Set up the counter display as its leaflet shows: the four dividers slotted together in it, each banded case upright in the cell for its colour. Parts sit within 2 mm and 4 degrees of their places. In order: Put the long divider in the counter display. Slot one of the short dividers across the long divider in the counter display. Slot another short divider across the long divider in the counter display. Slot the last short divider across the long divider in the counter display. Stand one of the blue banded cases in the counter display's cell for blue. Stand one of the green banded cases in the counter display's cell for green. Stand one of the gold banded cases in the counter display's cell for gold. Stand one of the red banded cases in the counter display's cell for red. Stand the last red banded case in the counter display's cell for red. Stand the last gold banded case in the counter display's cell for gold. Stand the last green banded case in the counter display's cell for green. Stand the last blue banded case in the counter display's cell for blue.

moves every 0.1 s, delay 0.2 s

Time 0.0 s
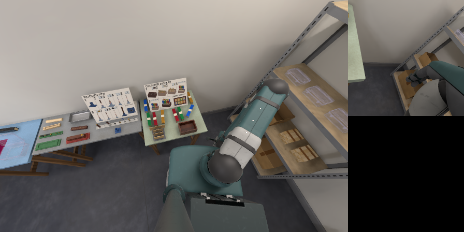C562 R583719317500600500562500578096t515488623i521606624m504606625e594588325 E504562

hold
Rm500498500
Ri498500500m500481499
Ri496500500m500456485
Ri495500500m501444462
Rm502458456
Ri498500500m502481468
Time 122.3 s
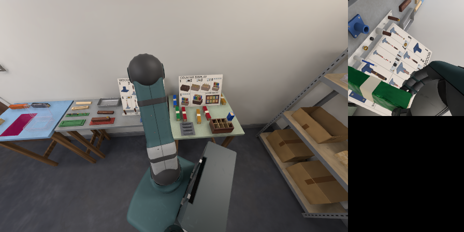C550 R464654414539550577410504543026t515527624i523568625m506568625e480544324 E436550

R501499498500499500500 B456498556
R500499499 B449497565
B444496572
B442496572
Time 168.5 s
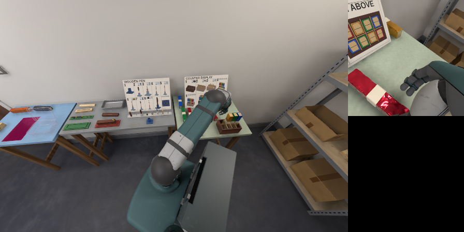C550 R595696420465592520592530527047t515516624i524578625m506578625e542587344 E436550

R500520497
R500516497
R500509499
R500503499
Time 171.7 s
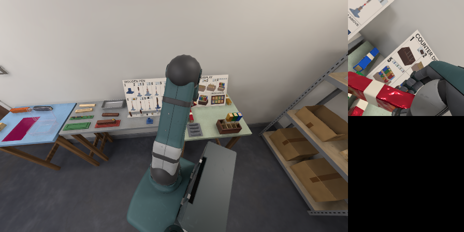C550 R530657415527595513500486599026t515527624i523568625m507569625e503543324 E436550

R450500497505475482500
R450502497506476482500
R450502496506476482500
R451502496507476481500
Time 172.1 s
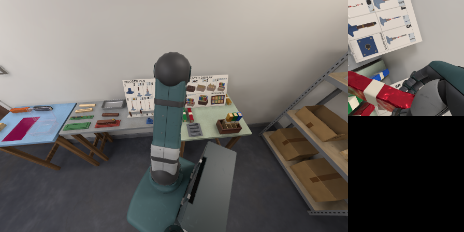C550 R514656414542586530466485593026t515527624i523568625m507569625e498541323 E436550

R451502495508476481500
R451503495509477481500
R451504495510478481500
R454503496510480482500
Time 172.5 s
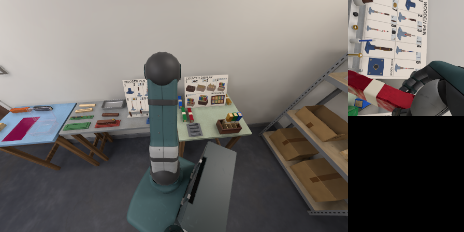C550 R492656413550566557430491571025t515527624i523568625m507569625e490542325 E436550

R460503497509482484500
R469502497508487488500
R478502497506491492500
R488500499503495496500
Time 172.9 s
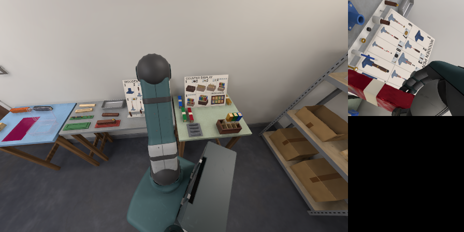C550 R476656412546546576414502551025t515527624i523568625m507569625e483545329 E436550

hold
hold
hold
B497500504
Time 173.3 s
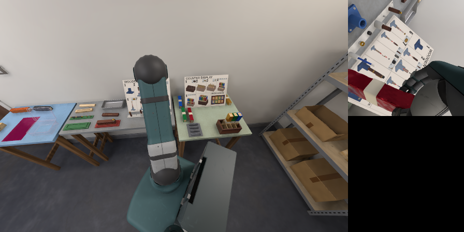C550 R473656412544542579412504547025t515527624i523568625m507569625e481546330 E436550

B489500515
B477499530
R501499498 B465499545
B455498556
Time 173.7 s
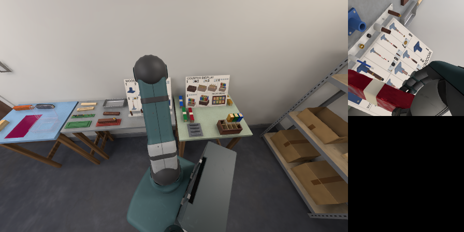C550 R473656412544542579412504547025t515527624i523568625m507569625e482546329 E436550

R500500499 B448497566
B445497572
Rt502514496m499493497 B444496572
B446497570
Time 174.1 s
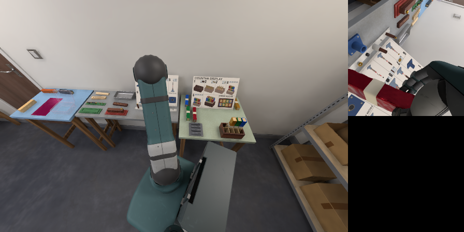C550 R473656412544542579412503547025t515527624i523568625m507569625e481546330 E436550

R499500500 B451497564
B459498553
R499500501 B468499541
B481499524
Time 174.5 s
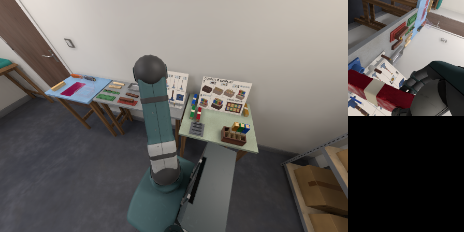C550 R472656412544542580412503547025t516527624i523568625m506568625e480546332 E436550

B492500511
R499501502 B495500503
B489500502
B481500503
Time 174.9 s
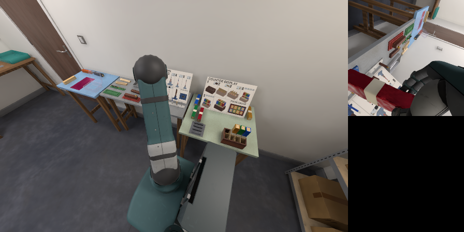C550 R473656412544542579412503547025t516527624i523568625m506568625e481546330 E436550

B473500503
B467500504
B460499505
B453499506
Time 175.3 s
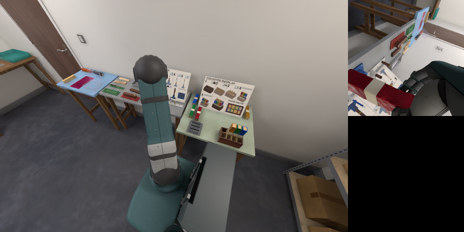C550 R473656412544542579412504547025t516527624i523568625m506568625e482546330 E436550

B447500505
B442500504
Rt500514496i500493498 B438499507
B433499509
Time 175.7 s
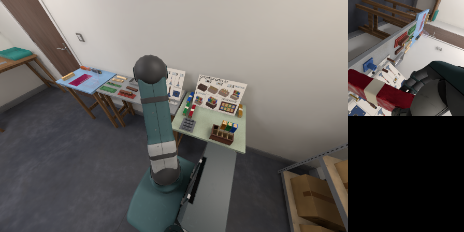C550 R473656412544542579412504547025t516527624i523568625m506568625e479546331 E436550

R501499499 B430499508
B427499508
B426499509
B425499509
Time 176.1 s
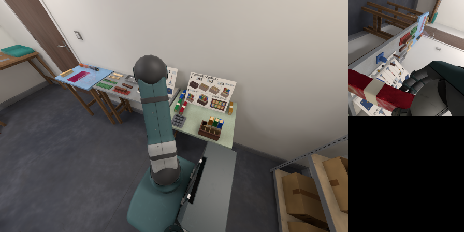C550 R473656412544542579412504547025t515527624i524567625m506569625e478546332 E436550

B424499509
B424499509
B426499508
B428500508
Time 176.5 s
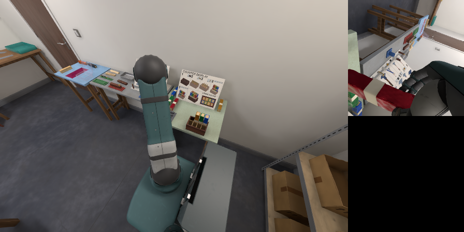C550 R473656412544542579412504547025t515527624i524567625m506569625e478546332 E436550

B431500508
B434499509
B438499509
B443500506
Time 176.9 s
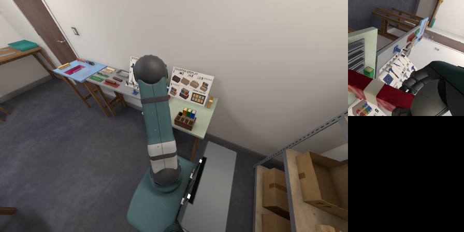C550 R473656412544542579412503547025t515527624i524567625m506569625e481546330 E436550

B448500505
B454500506
B461500506
B468500504
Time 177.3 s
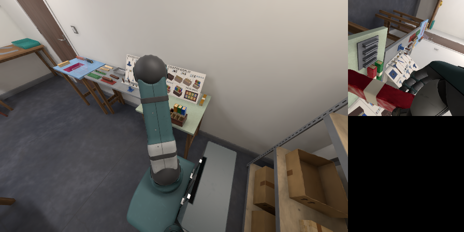C550 R473656412544542579412503547025t515527624i524567625m506569625e479546331 E436550

B475500504
B482500503
B489500502
hold
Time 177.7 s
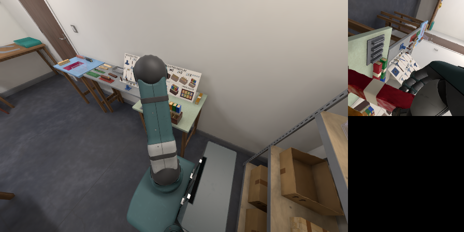C550 R473656412544542579412503547025t515527624i524567625m506569625e481546330 E436550

hold
hold
hold
hold
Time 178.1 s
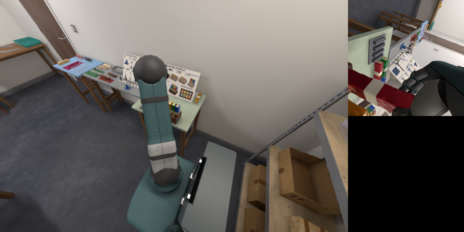C550 R473656412544542579412504547025t515527624i524567625m506569625e482546330 E436550

R503500512498502502500 B500500500
R506500526496504503500
R509500537495506504500
R511500541494506505500
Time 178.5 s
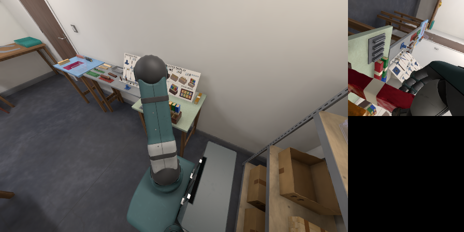C550 R474656417545545577413503550025t515527624i524567625m506569625e482547331 E436550

R513501535496506504500
R513502526498505502500
R510505515
R506507508500502500500
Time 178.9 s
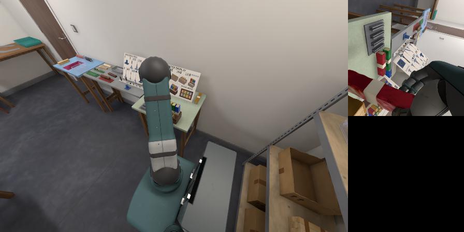C550 R480658431549552570417502556025t515527624i524567625m506569625e484550336 E436550

R503506502
R501503500
R500500499500500500500
hold
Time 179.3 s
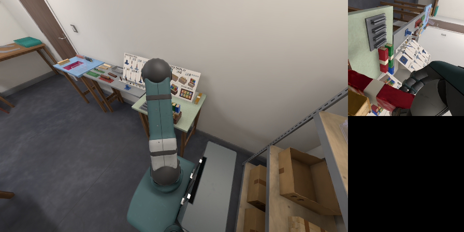C550 R481660433550552569418502557025t515527624i524567625m506569625e485552338 E436550

R499500500
R499503501
R499505502499500501500
R499507501
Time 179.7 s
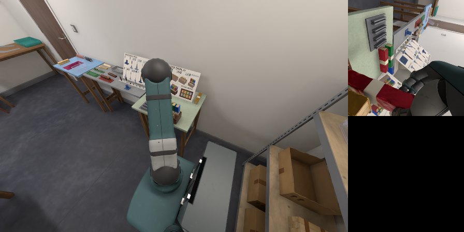C550 R481660433550552569418502557025t515527624i524567625m506569625e485552338 E436550

R500507500
R500507500
R500506500
R500504500
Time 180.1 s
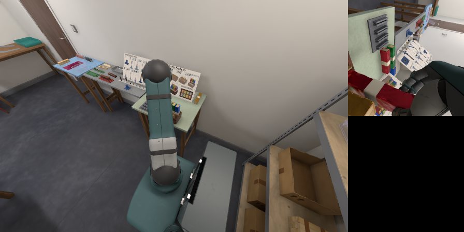C550 R481663434549553569418501558025t515528624i524567625m506569625e484554340 E436550

hold
R500500500
hold
R500501500t501512498m500495499
R500506499501500500500t501509498i499495499m500496499
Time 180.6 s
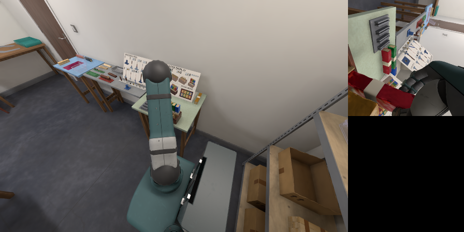C550 R481664434549553569418501558025t515528624i524567625m506569625e484555341 E436550

R500512499t501507498i499496499m500497499
R500514499501500500500t501506498i499497499
R500512500t501505499m499497499
Rt501504500i500497500m499498500
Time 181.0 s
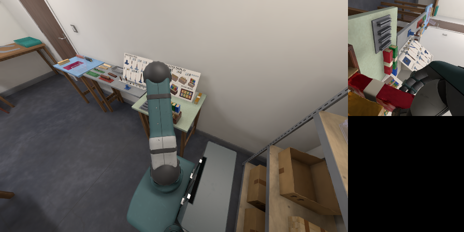C550 R481668434549552569418501558026t515527624i524568625m507569625e484558344 E436550

R500502499i500498500
hold
Rt500505499i500497499m500497499
Rt500504499m500498499
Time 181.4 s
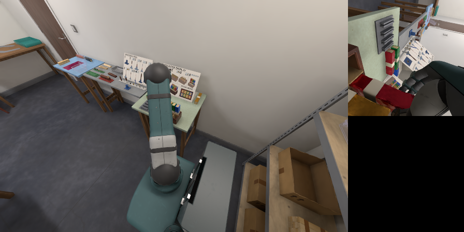C550 R481670434549552570418501558027t515526624i524568625m506569625e484559345 E436550

Rt500501500i500499500m500499500
Rt500499500i500501500m500501500
Rt500497500i500504500m500504500
Rt500495500i500506500m500506500
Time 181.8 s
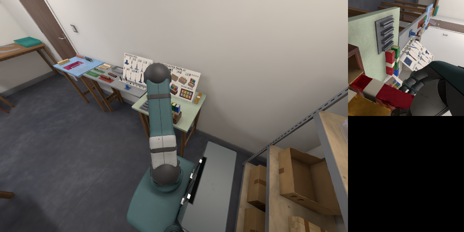C550 R481670433549552570418501558028t515525625i524568625m506569625e484559345 E436550

Rt500491500i500509500m500508500
hold
Rt500495500
hold
